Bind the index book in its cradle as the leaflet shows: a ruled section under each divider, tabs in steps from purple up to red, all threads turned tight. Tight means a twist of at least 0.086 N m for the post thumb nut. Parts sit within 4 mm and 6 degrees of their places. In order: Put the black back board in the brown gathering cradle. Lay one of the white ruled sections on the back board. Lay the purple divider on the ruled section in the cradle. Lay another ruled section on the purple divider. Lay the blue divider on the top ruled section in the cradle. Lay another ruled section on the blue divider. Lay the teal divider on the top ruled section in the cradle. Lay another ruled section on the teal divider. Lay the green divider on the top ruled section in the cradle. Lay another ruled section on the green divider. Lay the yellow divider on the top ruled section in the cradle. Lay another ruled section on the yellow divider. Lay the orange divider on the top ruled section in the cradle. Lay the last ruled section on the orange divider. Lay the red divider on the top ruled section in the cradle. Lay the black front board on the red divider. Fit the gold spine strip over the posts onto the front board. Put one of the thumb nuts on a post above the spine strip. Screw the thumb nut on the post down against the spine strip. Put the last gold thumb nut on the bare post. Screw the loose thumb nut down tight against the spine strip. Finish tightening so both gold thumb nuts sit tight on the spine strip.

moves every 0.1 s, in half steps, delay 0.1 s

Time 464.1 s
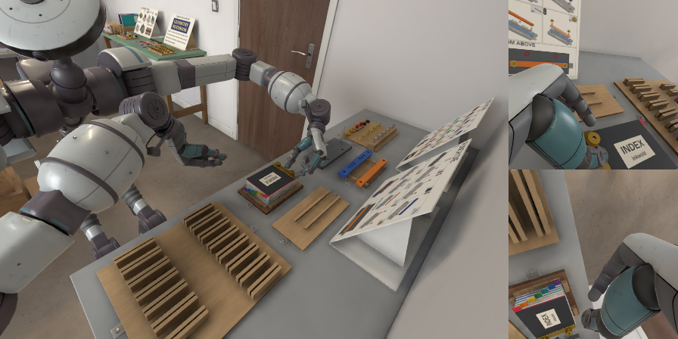C538 R478608404593532520462583541004t521541653i524576654m509554593e400592285 L541625418434562457445499583019t521469653i523414655m509446592e489576547

L496496515499442498500t500499500
L494498512499448498500i500501500e432520553
L491498509499454498500
L492500506499458498500
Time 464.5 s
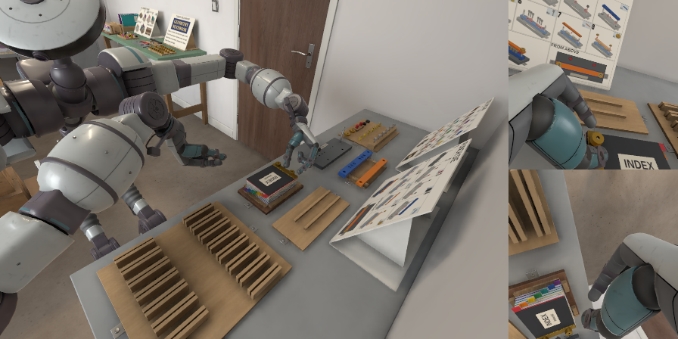C538 R478608404593532520462583541004t521541653i524576654m509554593e399592285 L541625420459562433414499551016t521468653i523416655m509446593e471581562

L491502504499464498500
Re501500502 L491500501499470498500e477484516
L491500501500472500500
L491502501500472500500
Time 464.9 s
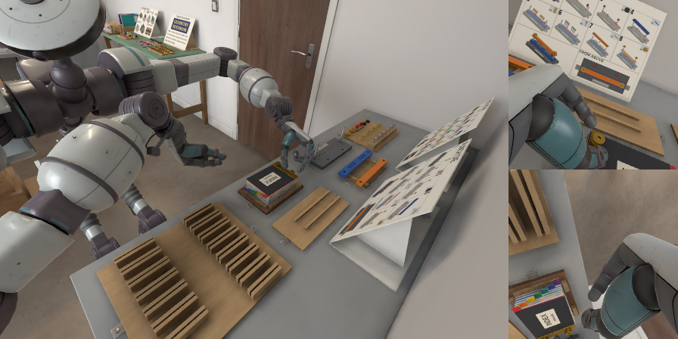C538 R478608404593532520462583541004t521541653i524576654m509554593e400592286 L540625421478562424404500528016t521468653i523416655m509446593e465578566

L491500501500470500500
L491500501500468500500
L493500500500468500500
L497500500499478498500
